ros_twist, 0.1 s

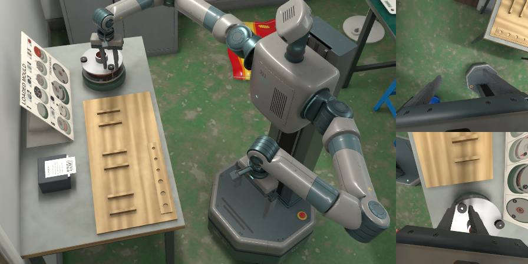R 454 -652 128, 0 0 -100, 76 -65 0, 39. L 470 282 294, 0 0 -100, 0 -100 0, 128. Base. Camera 1098 757 1608, -39 -47 -79, -80 60 3

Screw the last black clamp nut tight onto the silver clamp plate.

right_twist: {linear: {x: 0.000, y: 0.000, z: 0.000}, angular: {x: 0.00, y: 0.00, z: 2.09}}
right_gripper: {position: 0.039}
left_twist: {linear: {x: 0.000, y: 0.000, z: 0.000}, angular: {x: 0.00, y: 0.00, z: 0.00}}
left_gripper: {position: 0.128}
cmd_vel: {linear: {x: 0.000, y: 0.000}, angular: {z: 0.00}}
